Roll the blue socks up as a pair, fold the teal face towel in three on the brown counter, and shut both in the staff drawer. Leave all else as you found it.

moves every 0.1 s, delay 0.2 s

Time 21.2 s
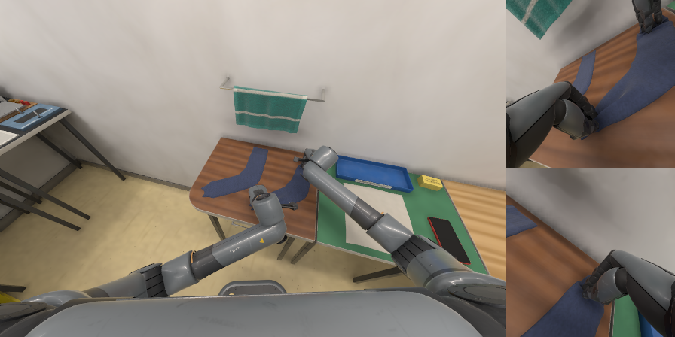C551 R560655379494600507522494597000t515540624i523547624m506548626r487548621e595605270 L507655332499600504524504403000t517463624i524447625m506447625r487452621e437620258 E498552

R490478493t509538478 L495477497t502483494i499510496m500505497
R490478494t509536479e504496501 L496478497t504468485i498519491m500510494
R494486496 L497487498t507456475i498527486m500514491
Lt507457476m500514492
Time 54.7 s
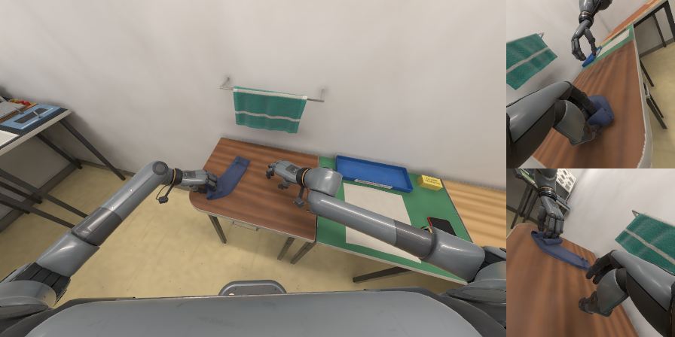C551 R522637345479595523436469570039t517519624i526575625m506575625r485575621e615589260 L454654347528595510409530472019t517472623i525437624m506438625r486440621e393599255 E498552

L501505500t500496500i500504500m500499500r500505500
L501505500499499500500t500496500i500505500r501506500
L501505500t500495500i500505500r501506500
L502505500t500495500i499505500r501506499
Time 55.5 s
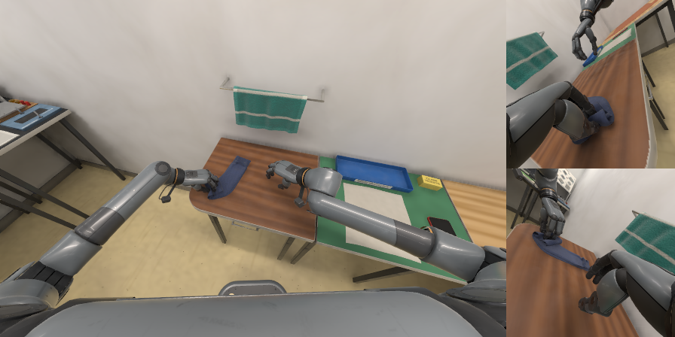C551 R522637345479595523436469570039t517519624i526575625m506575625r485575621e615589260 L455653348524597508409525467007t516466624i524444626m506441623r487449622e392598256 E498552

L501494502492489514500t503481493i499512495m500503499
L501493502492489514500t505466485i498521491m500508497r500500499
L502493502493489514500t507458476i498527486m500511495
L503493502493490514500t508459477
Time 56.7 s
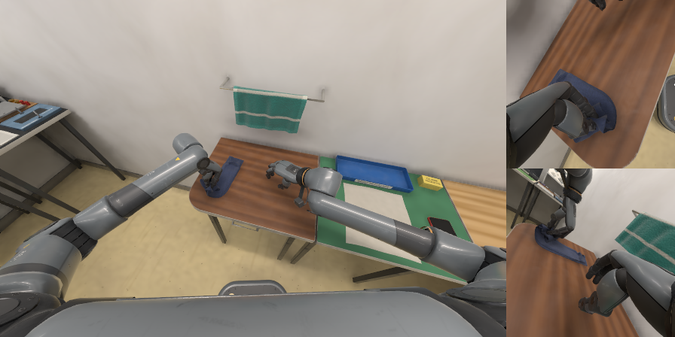C551 R522637345479595523436469570039t517519624i526575625m506575625r485575621e615589259 L455647348471589466438455436000t511461623i524448625m506441624r487449621e402593279 E498552

L501499503488492510500
L500499502487492510500r500502500
L500499502487492510500
L501499503488492510500
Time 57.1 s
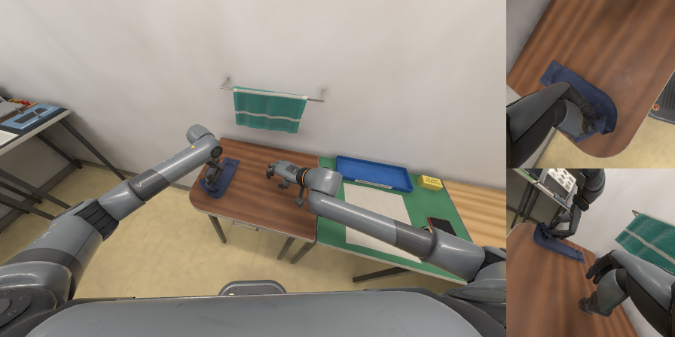C551 R522637345479595523436469570039t517519624i526575625m506575625r485575621e615589259 L455646349464575445454434440000t510461623i524450625m506441624r487449621e411591289 E498552

L502500504489493509500
L503502506491494508500
L508507511498496503500
L512510517505498498500
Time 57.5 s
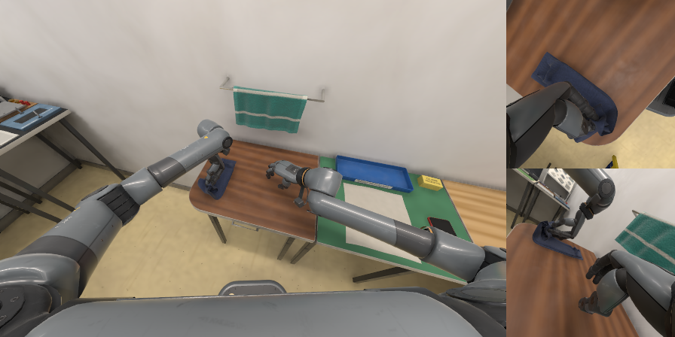C551 R522637345479595523436469570039t517519624i526575625m506575625r485575621e615589259 L456646350462558428471419449000t510461623i524451625m506441624r487449622e422588297 E498552

L513511519510499496500
L512510517511500495500t513461479
L509505511t511471487i499514493m500507497r500498499
L505499506503500499500t508493497i500497499m500499499r499490500
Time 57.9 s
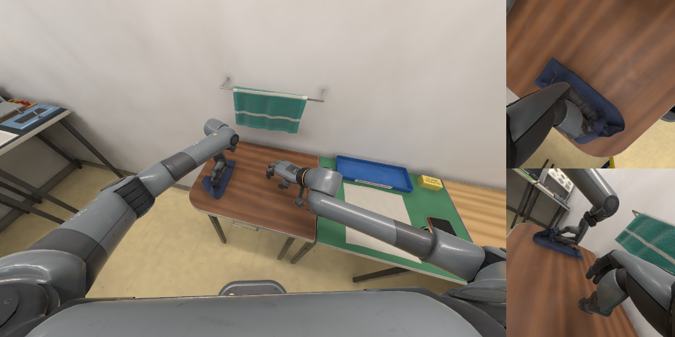C551 R522637345479595523436469570039t517519624i526575625m506575625r485575621e615589259 L461650357465564432472424442000t509461623i524451624m506441624r487449622e427588299 E498552

L503496505t508510501i501485501m500494501r498483501
L503495504501500499500t508503501i501493500m500503500r500497499
L503493503502502498500t507509501i501490499m500500501r500497499
L502491503504503497500t502510500i501490499m500494500r500495499
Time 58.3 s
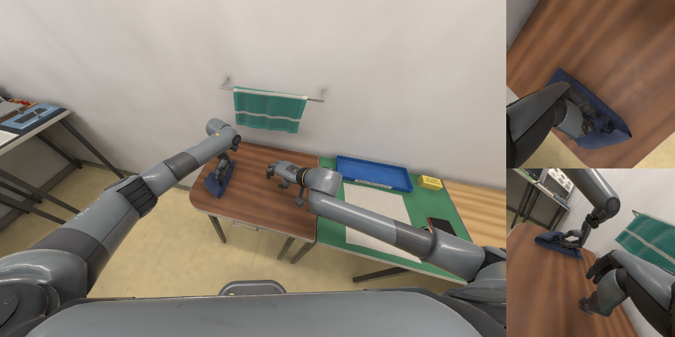C551 R522637345479595523436469570039t517519624i526575625m506575625r485575621e615589259 L463650360467568435470427439008t514464623i524442625m506437624r486437622e428588300 E498552

L501489502507504496500t500510500i501490500m500491500r499491500
L501487500510506494500
L500487498512507493500
L498487497513506492500t499502500i500498500m500498500r500498500
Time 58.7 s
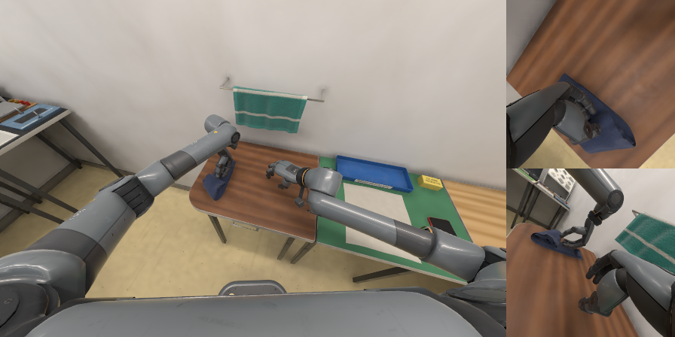C551 R522637345479595523436469570039t517519624i526575625m506575625r485575621e614589259 L464646362467575443463434435026t518474623i525432624m506433625r486432621e422588297 E498552

L496488494514505491500t499507500i501493500m500493500r499493500
L495491492514504490500t499508500i501493500m500492500r499492500
L493493490514502490500
L491495488514501490500e469507466
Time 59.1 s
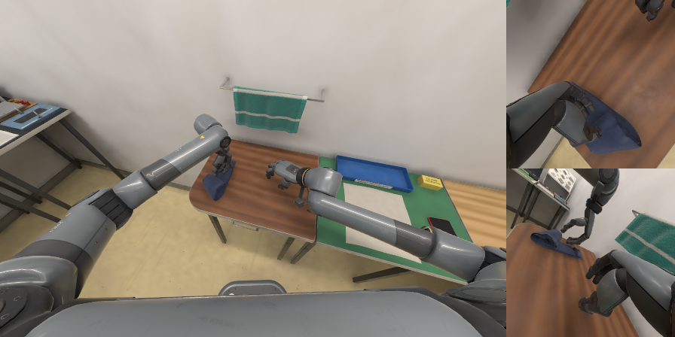C551 R522637345479595523436469570039t517519624i526575625m506575625r485575621e615589259 L464641361473589463449454427035t517479623i526427625m506428625r485427621e409592287 E498552

L491496487514500489500i500499500e470506463
L491496486514500489500
L490497486514500489500
L490497487515500489500
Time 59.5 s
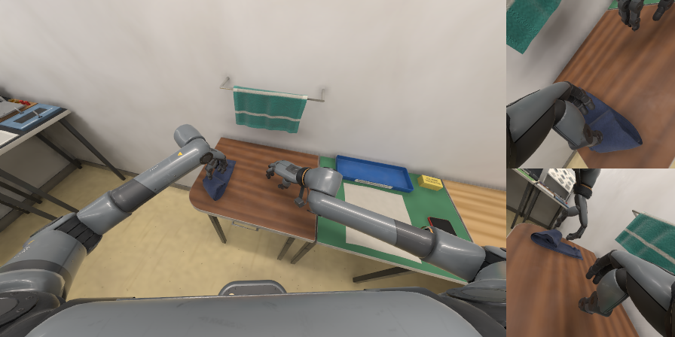C551 R522636345479595523436469570039t517519624i526575625m506575625r485575621e615588260 L461638356488598484443480420044t516483623i526423625m506423625r485422621e397595271 E498552

L491497487515500490500
L491498488513500491500
L495499492508500494500
hold
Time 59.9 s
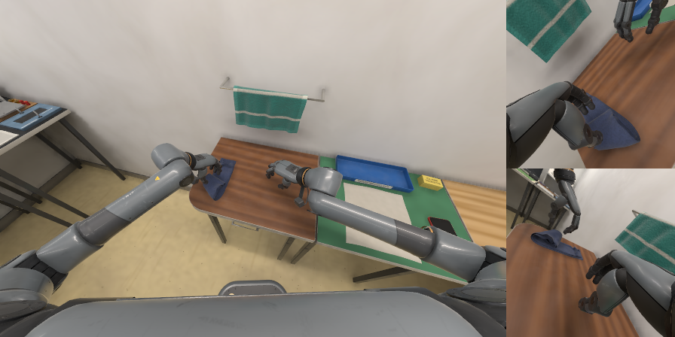C551 R522636345479595523436469570039t517519624i526575625m506575625r485575621e615588260 L457637351504600507442508419044t516484623i526423625m506423625r485422621e390596253 E498552

hold
hold
hold
hold
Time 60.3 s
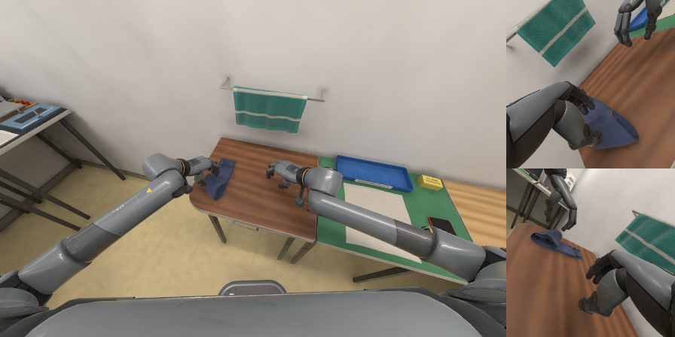C551 R522636345479595523436469570039t517519624i526575625m506575625r485575621e615588259 L456637350507599512442514420044t516484623i526423625m506423625r485422621e389596250 E498552

L495511495505504495500t500502500i500498500m500498500r500499500
L491523490509509492500
L490527488509509492500
L493525491508507493500
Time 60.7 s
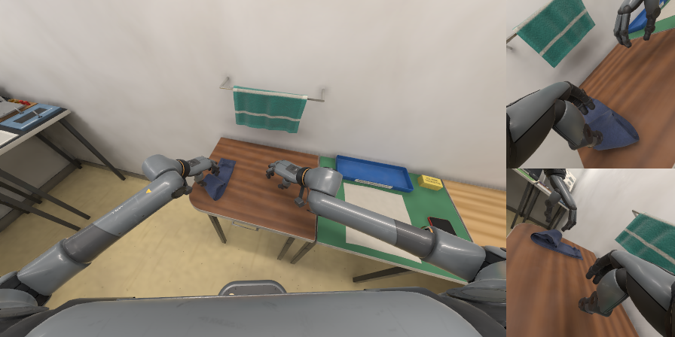C551 R521636345479595523436469570039t517519624i526575625m506575625r485575621e614588259 L455640349512598516439520423046t516484623i526422625m506422625r485422621e387595245 E498552

L495525495505504496500
L498523499t501497500i500502500m500503500r500503500
L501514500t501494500i500505500m500505500r500505500
L502505501m500505500r500505500
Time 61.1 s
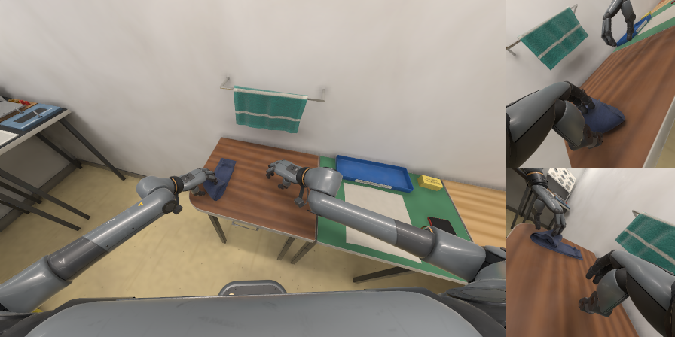C551 R522636345479595523436469570039t517519624i526575625m506575625r485575621e615589260 L453651346522595524435532431048t516485623i526421625m506421625r485422621e386594242 E498552

L502503501t500496500i500505500m500505500r501506500
L502503502t500497500i500505500m500505500r501506500
L502503502t500497500m500505500r501506500
L502503501t500497500i500505500m500505500r501506500
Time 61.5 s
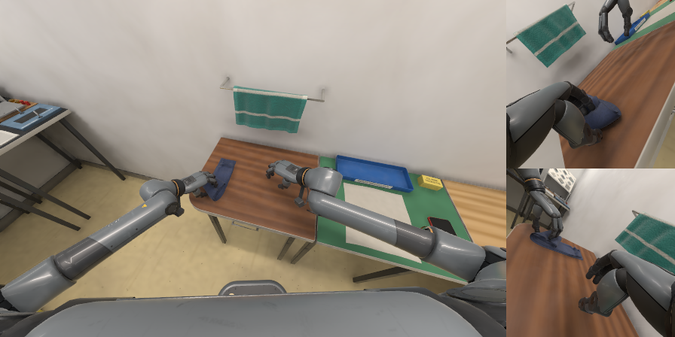C551 R522636345479595523436469570039t517519624i526575625m506575625r485575621e615589260 L454653347522595524435532431037t517480623i526427625m506427625r485428621e387595243 E498552

L502503501t500497500i500505500m500505500r501506499
L501503501t500497500i500505500m500506500r501506499
L501503501t500497500i500505500m500506500r501506500
L502503502t500497501i500505500m500506500
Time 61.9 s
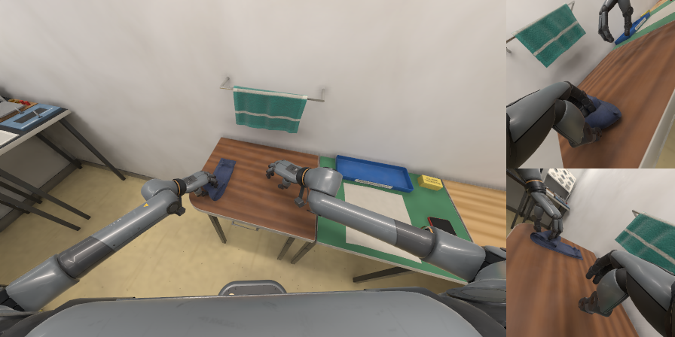C551 R522636345479595523436469570039t517519624i526575625m506575625r485575621e615589260 L454653348522595524435532431028t517476623i525432625m506433625r486435621e387595244 E498552

L502504502499500501500t500496501i499505500m500506500r500505500
L501504501t500496500i499506500m500506499r501506499
L501505501t500493500i499506500m500507500r501506500
L502505502t500492499i499507499m500507499r500506500
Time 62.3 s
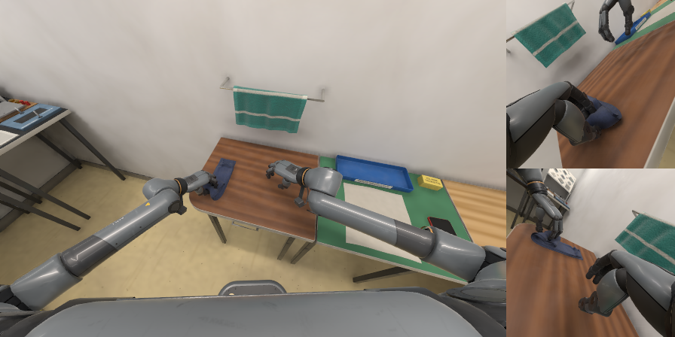C551 R522636345479595523436469570039t517519624i526575625m506575625r485575621e615589260 L455653349521595524435532431020t517474624i525437625m506438625r486440621e388596245 E498552

Li499507499m500501499r500506500
L501505501t500498499i499507499m500500499r501507499
L501506501i499507499r501507499
L501506501i499507499
